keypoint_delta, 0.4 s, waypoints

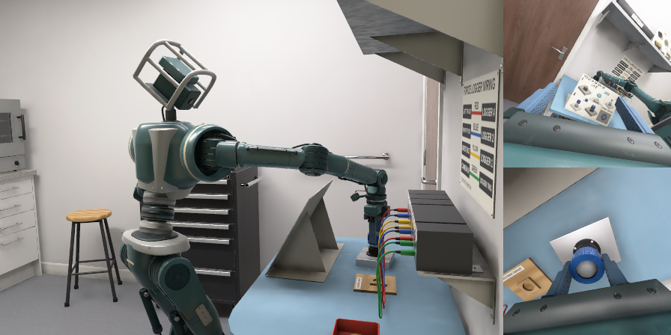R 418 440 1493, 0 100 0, 56 0 83, 53. L -132 136 1969, 90 7 -43, -38 -36 -85, 110. Base. Camera 528, 0 12 99, 100 3 0

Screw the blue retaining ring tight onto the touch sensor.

R500502501478500553522500444 L501500500
